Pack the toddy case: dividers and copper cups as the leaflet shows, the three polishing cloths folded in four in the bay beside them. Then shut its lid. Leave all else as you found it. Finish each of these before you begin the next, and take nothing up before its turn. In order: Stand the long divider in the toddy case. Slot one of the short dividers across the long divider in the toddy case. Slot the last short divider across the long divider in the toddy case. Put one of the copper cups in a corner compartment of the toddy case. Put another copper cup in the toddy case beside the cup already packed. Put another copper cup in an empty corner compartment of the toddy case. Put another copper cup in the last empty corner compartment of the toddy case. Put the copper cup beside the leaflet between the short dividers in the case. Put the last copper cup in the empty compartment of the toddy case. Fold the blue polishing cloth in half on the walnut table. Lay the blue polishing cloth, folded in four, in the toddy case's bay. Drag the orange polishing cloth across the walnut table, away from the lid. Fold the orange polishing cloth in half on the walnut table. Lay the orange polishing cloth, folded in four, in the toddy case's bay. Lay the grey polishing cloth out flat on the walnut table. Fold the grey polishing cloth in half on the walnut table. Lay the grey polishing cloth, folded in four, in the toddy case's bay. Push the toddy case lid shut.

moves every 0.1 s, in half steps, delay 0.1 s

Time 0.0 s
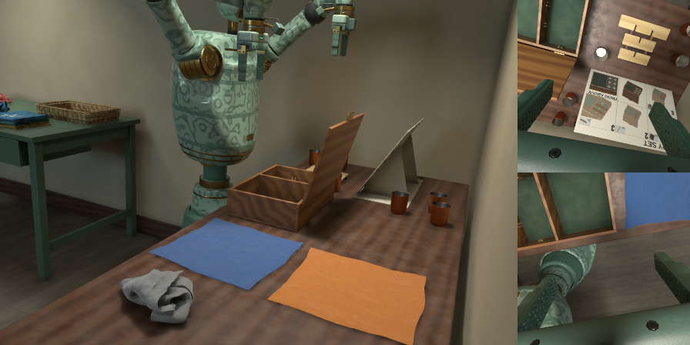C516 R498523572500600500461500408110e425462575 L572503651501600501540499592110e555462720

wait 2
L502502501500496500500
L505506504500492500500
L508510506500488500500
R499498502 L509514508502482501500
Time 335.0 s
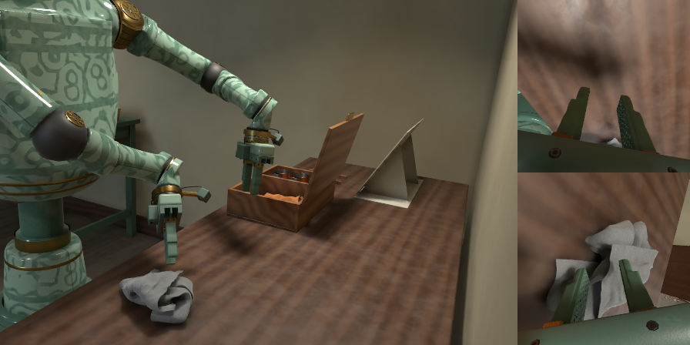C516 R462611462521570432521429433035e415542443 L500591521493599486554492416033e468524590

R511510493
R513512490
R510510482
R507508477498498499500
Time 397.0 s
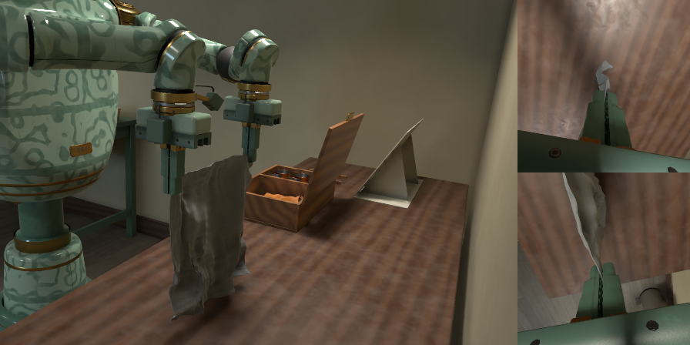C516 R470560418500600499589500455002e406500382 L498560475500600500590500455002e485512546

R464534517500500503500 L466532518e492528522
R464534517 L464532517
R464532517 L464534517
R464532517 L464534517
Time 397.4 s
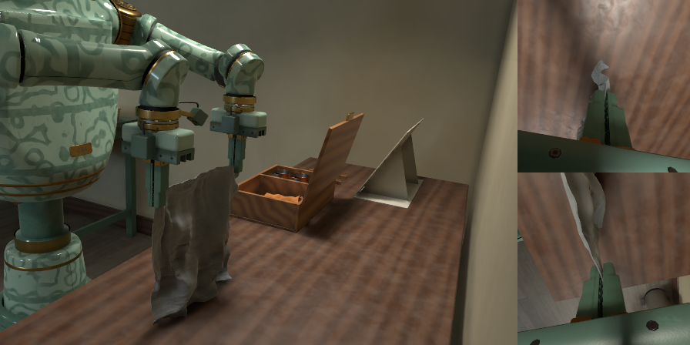C516 R463567422499600499590500455002e403504380 L491567479500600500590500456002e484518551

R464534517 L464534517
R464534517 L464532517
R464534517 L466532518
R464532517 L464534517
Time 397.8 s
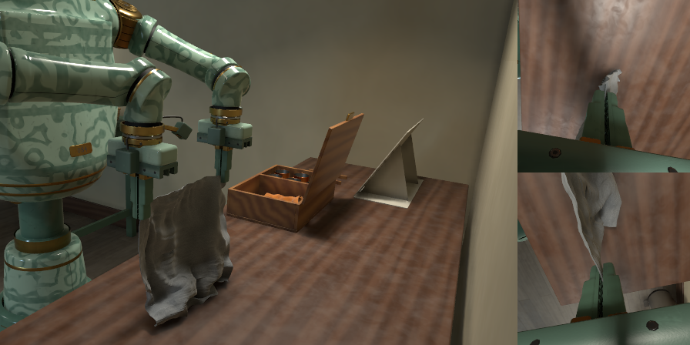C516 R455574426499600500590500455002e400508379 L484574483500600500590500455002e482522555

R464534517 L464534517
R464534517 L464534517
R464534517 L464534517
R466532516 L466532516
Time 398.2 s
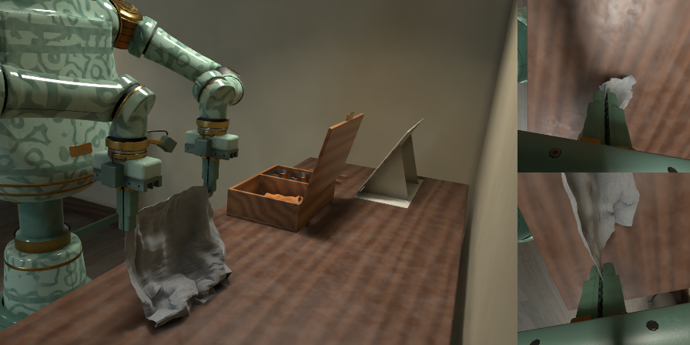C516 R448581429499600500590500455002e397513378 L477581486500600500589500455002e479526559

R464534517 L466532518
R464534517 L466534518
R464532517 L464534517
R466532516 L466532516
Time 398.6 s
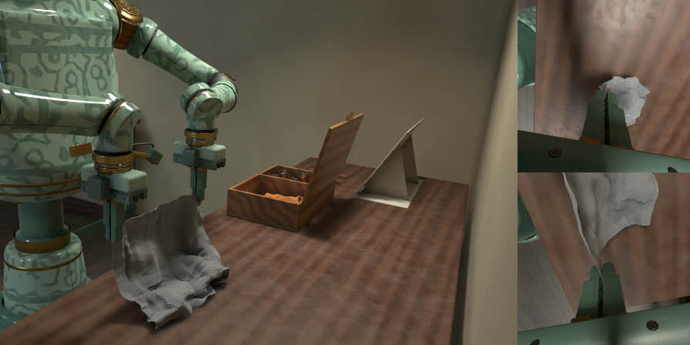C516 R441588433499600500590500455002e395517378 L470588490500600500589500455002e476531562

R467528514 L469528515501500498500
R471522512 L473522514e484520510
R479514509 L478516510
R485510508 L485510508
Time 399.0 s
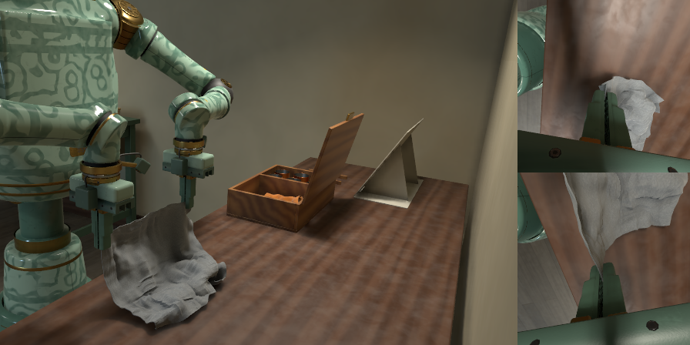C516 R435593435499600500589500455002e392521379 L464593492500600500590500455002e473534564

hold
L499502502
R500500500
hold
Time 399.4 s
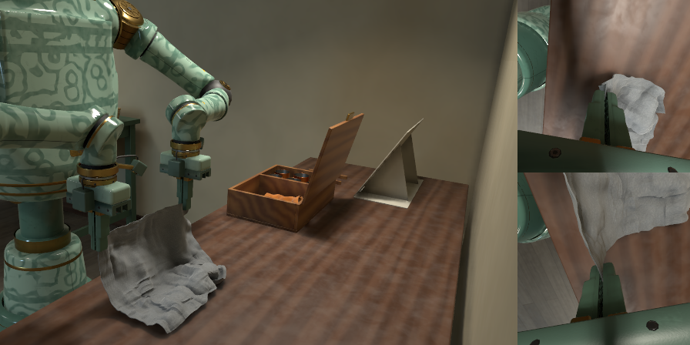C516 R434594436499600500589501455002e392521379 L463594493500600500590500455002e473535565

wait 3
R508488496 L507488495
R518476491 L518476491
R529462485 L530462486
R537454481 L537452481
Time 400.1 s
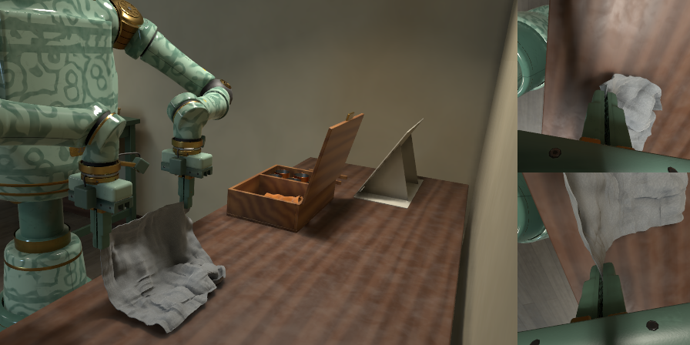C516 R437591435499600500589501455002e394518378 L466591492500600500590500456002e475532563

R545444478 L542442478
R549438476498500499500 L549438476
R552434476 L550436475
R552434476 L552434476
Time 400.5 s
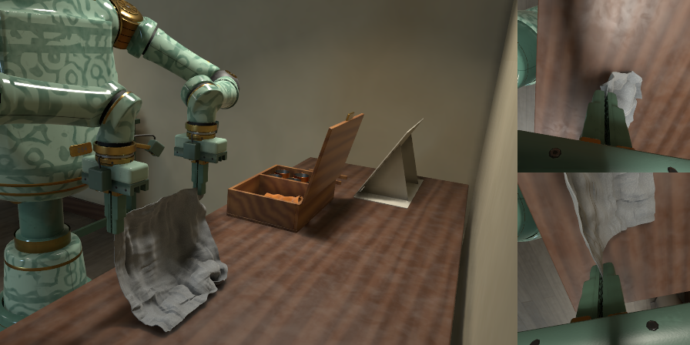C516 R446579430500600499590500455002e398510378 L475579487500600500590500456002e480524558

R552436476 L552434476499500502500
R552436476 L550434475
R552436476 L550436475
R553436474500500497500 L552438476
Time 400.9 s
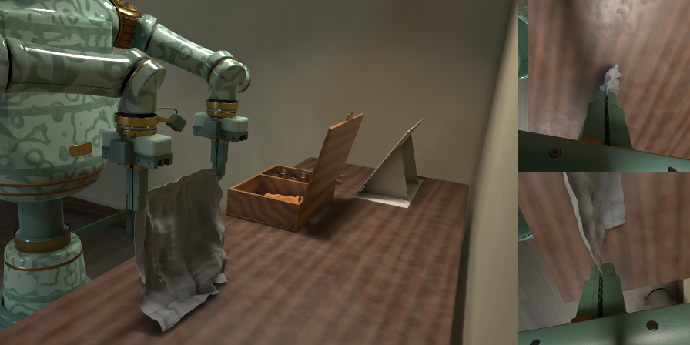C516 R457566425499600499590500455002e402502379 L486566482499600500590500456002e484515553

R556440474500500494500 L555442473498500496500
R559448471496500492500 L559448471496500492500e506478468
R564460468495500488500 L564458468495500488500
R571468466491500482500 L570468467493500484500
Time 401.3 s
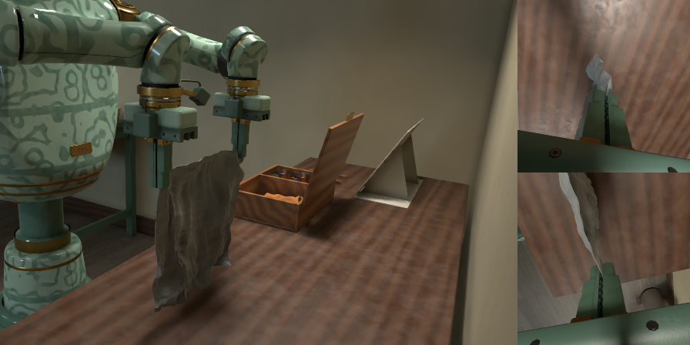C516 R469554419503600498590496456002e406496381 L498554476503600498590497456002e486510546

R576478463488500480500 L577478465490500478500
R581482461487500476500 L579484462487500476500
R572488464488500477500 L574488466488500477500
R560490470490500478500 L561490471490500478500
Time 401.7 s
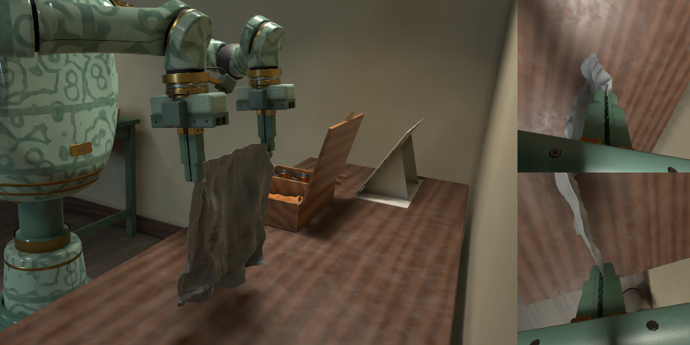C516 R485550411517598491588481457002e410497385 L514550468516598491588482456002e485510540

R545492478493500484500 L545492478491500482500
R530494486495500488500 L530496486495500488500
R514496493 L515498495
hold
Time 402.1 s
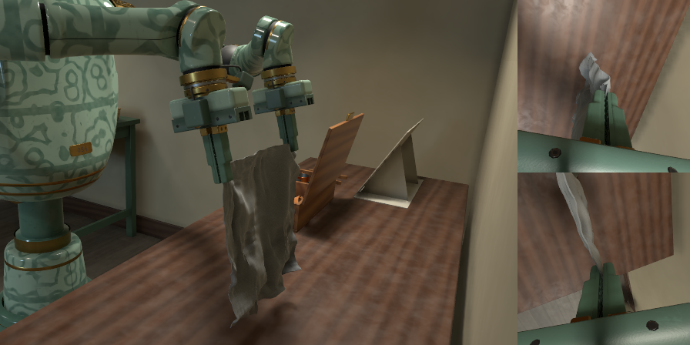C516 R494549406526596486586471458002e412497386 L522549464525596487586472458002e485510538

R500500500
R500500500
hold
hold
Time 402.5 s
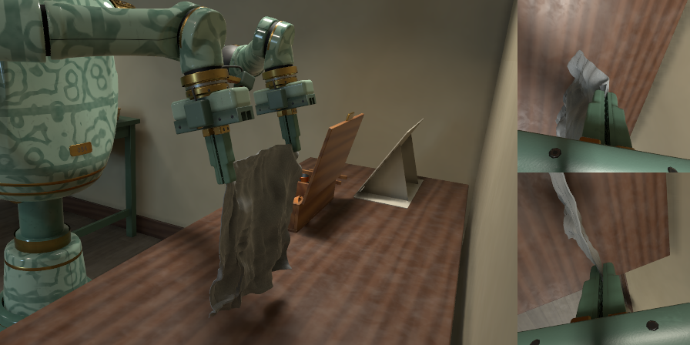C516 R494549406526595486586470458002e412498386 L522549464526596487586471458002e485510538

R495506503 L496506502
R488514505 L490514505
R482526509 L482526509500500497500
R477536512 L478536510
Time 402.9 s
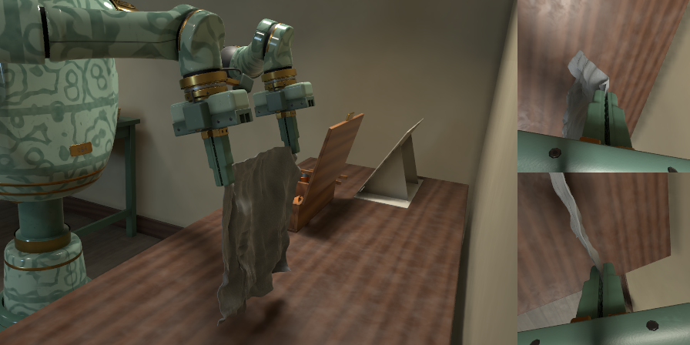C516 R493551407527595486585470458002e410499385 L521551464526596487586471457002e485512539

R470544514502500501500 L471544515
R464546517 L467546517502500501500
R460548519503500503500 L460546519502500504500
R456546521502500504500 L458544519502500504500
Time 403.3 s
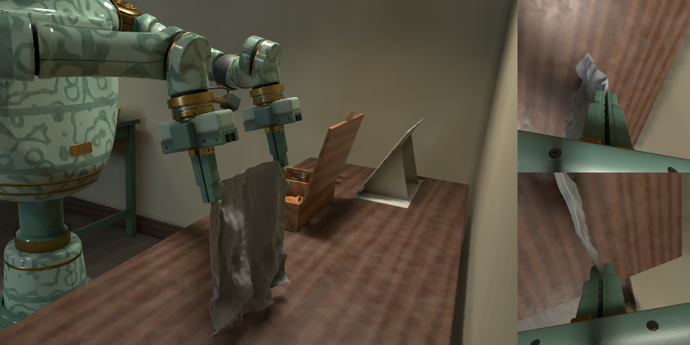C516 R486560410526596487586471457002e407504383 L515560467526596487586471457002e483518544

R456544521502500504500 L456544521502500504500
R456542521502500504500 L458544522502500504500
R456544521502500504500 L458542522502500504500
R456544521502500504500 L458542522502500504500
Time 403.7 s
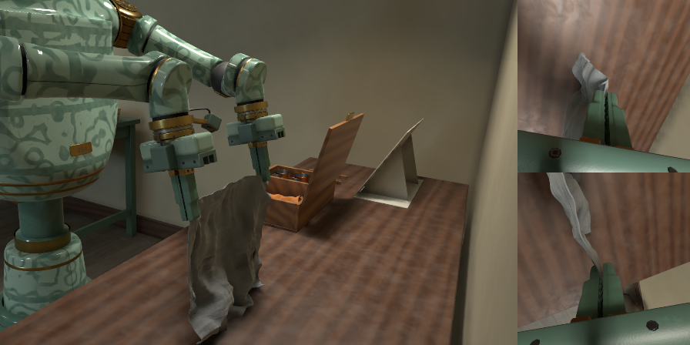C516 R478569414523597488586474457002e403509381 L506569471523597488586474457002e481523550

R456544521503500505500 L456544521502500504500
R456544521 L456544521502500504500
R456544521502500504500 L456544521502500504500
R456544521502500504500 L456544521503500505500
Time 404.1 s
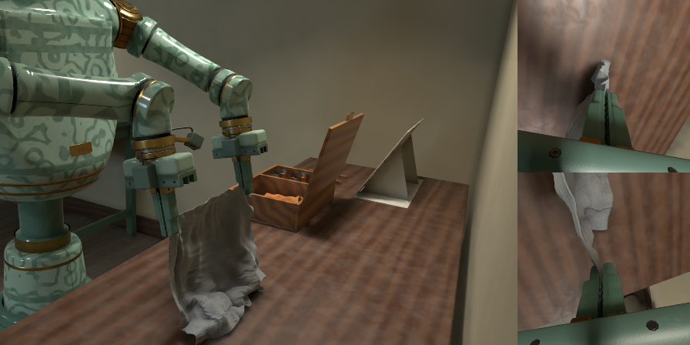C516 R469578419521597490587477457002e400513380 L498578476521597490587477457002e479528554

R456542521502500504500 L458544522
R456544521502500504500 L458542522502500504500e482528519
R456544521502500504500 L455544522502500504500
R456544521502500504500 L456544521503500505500
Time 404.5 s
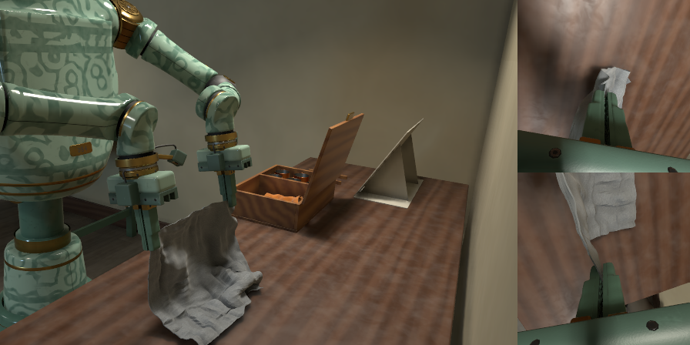C516 R460588423518598491588480456002e396519380 L489588480518598491588480457002e475533558

R456542521502500504500 L458544522
R456542521502500504500 L458544522502500504500
R456544521503500505500 L458544522502500504500
R458544522 L456544521
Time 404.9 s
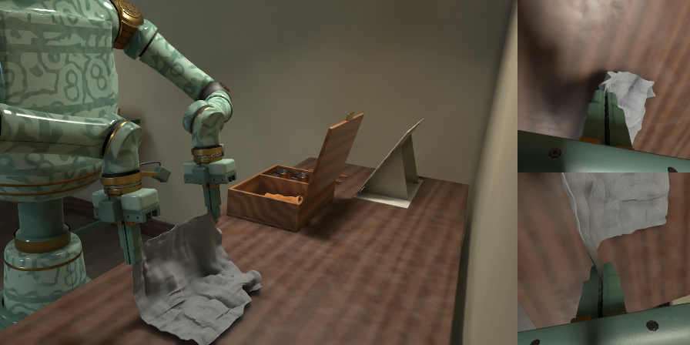C516 R451597428515599493588484456002e393524381 L480597485515599493589484457002e471538562

R456544521502500504500 L456542521502500504500
R456542521502500504500 L458542522503500505500
R456542521502500504500 L458544522
R456544521502500504500 L456544521502500504500
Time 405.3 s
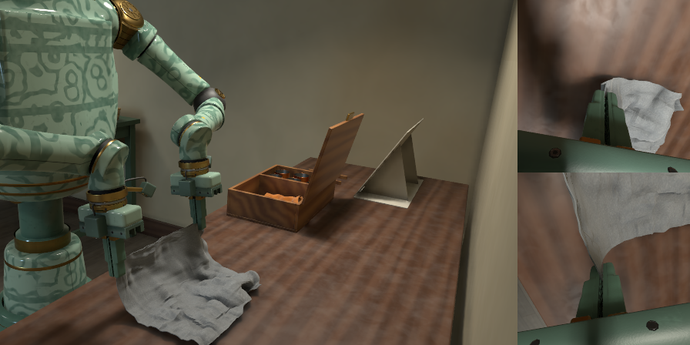C516 R442606432512599494589487456002e390529382 L471606489512599494589487456002e467542564

R456544521502500504500 L456542521502500504500
R456542521502500504500 L456544521502500504500
R456542521502500504500 L458544522502500504500
R458542522502500504500 L458542522502500504500
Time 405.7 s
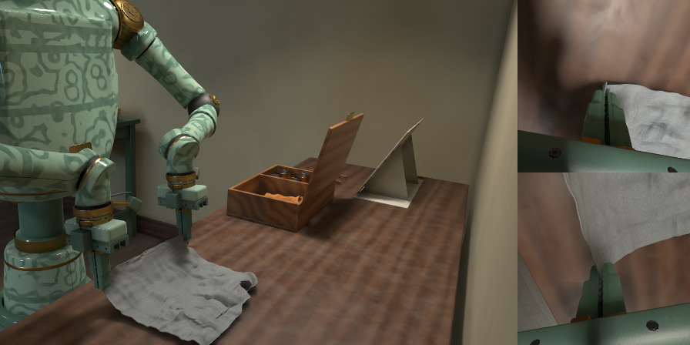C516 R433615437509599496589490456002e387535384 L462615494509599495589490456002e463546567

R460536519 L459536520
R463528516 L463528519502500501500
R471520512 L471518515
R479512509 L481512510
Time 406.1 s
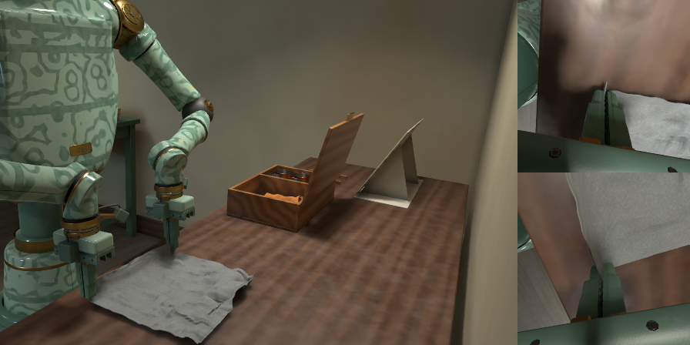C516 R425622441508600496589491456002e384539386 L454622498507600496589492456002e459548569

R488506505 L490508505
hold
L497500500
hold
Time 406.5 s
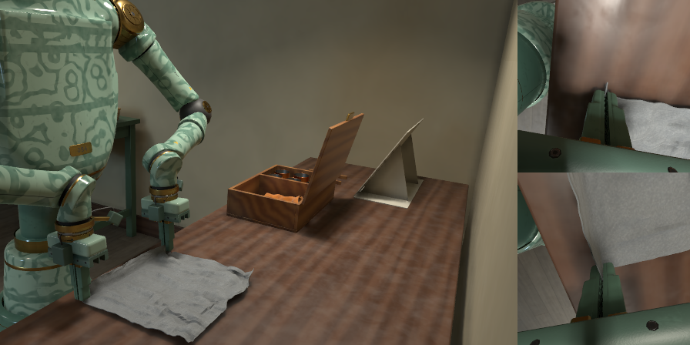C516 R423623442508600496589491456002e383540386 L452623499507600496589492456002e458549569

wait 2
R500500500502500501526 L500500500500500500526
hold
R500498500500500500500
L500500500
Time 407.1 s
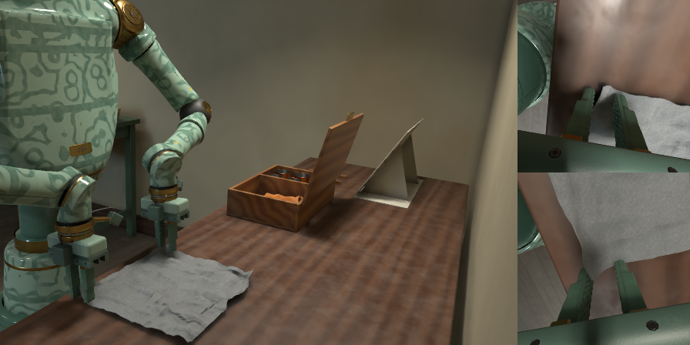C516 R423623441507600497589492456028e383539386 L452623499507600496589492456028e458549569

hold
hold
R497484503 L499484502
R497466503 L497464503
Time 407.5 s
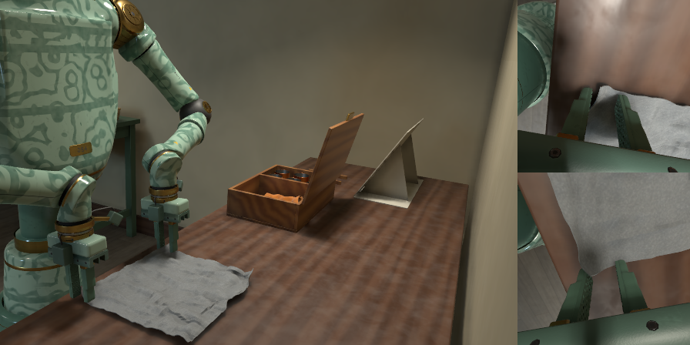C516 R423622442507600497589492456028e383539386 L452622499507600496589492456028e458549570

R501448498 L503446500
R511438493500500503505 L512438495502500501505
R535436480 L534436487
R556438469502500504505 L559436480502502504505
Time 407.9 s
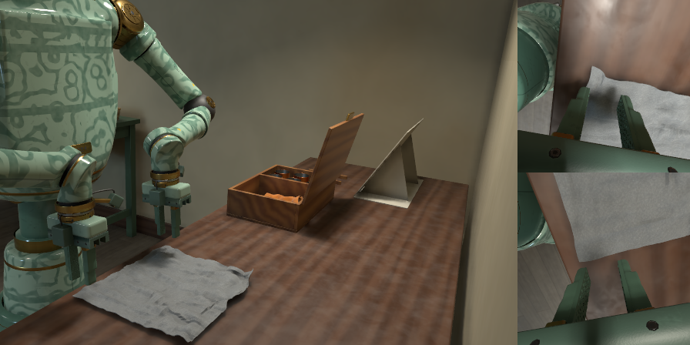C516 R425612441507600497589493456033e384535383 L454612498507600497589492456033e461546570

R566440462 L573438476
R568440460502500504504 L575440474502500504503
R568440460502500504500 L573440473502500504500
R568438460502500504504 L575438474502500504505
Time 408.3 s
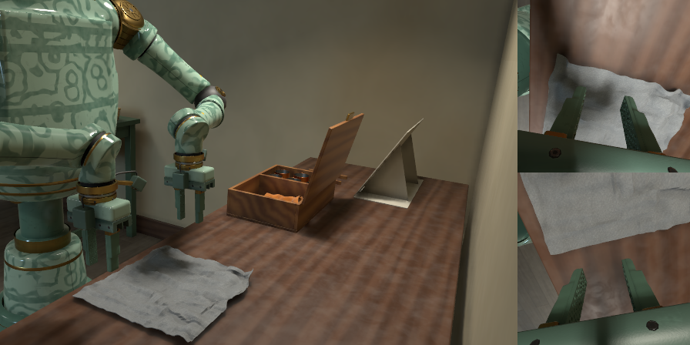C516 R440598431504600498590496456042e391524379 L470598492504600498589496455041e471537565

R568440460502500504500 L575440474502500504500
R566440462502502504503 L572442474502500504503
R560446467 L565446476
R550454472502500501500 L554454483502500501500
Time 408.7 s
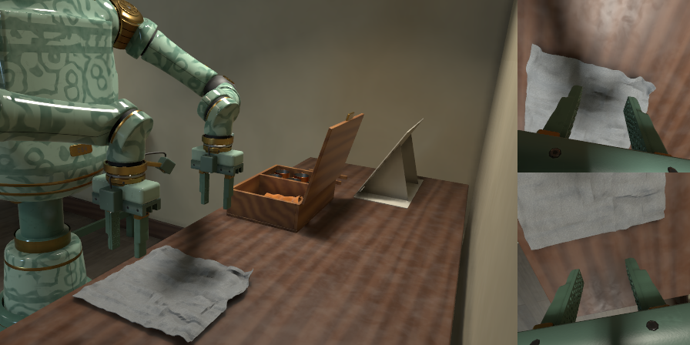C516 R453586423501600499589499455049e397516379 L485586487501600499589499455049e477529559

R537468479 L539466488
R524478484502500501500 L526478491
R512488492 L512488495500500500500
hold
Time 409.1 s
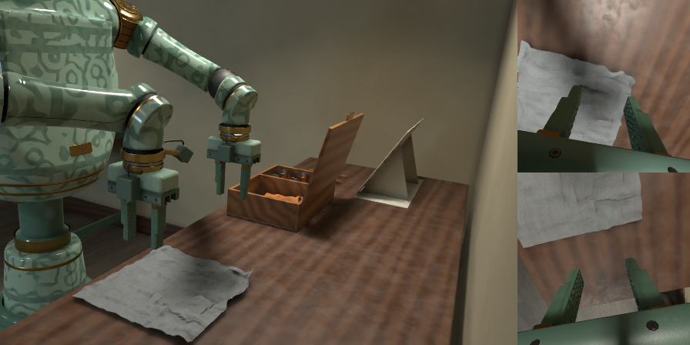C516 R459581420499600500589501455049e399513380 L492581485500600500589500455049e479526556

hold
L499500502500500500500
R499502502 L499502502
R496512505 L494514500
R492526512 L486526498
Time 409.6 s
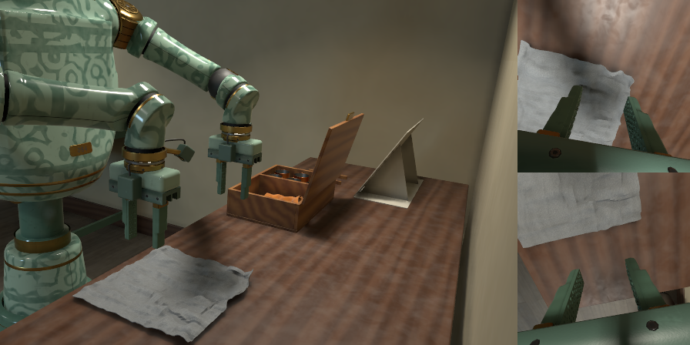C516 R459582420500600500589500455049e399514380 L491582485500600500589500455049e479527556

R487544521 L477544496
R484558525 L471556497
R481568531498500499500 L466568497
R480574533 L461574496
